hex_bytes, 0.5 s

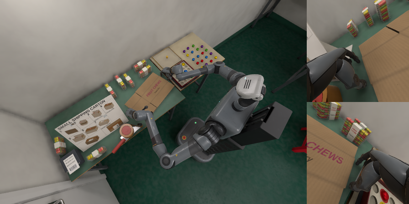R 83 1152 759, -4 100 -3, -72 -1 70, 39, tips 17 8 123, 27 84 125, 6 44 75, -13 40 67. L -202 1152 382, -1 100 2, 86 2 -51, 39, tips 17 -9 123, 27 -84 125, 6 -44 75, -13 -40 67. Base. Camera 1968, -2 92 40, 100 2 0

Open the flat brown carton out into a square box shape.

82F7FB7A18008008009A97FF8168097FF7E180080080080080080080085980F7E8800800800975800800800800800800800800800800800800800800800
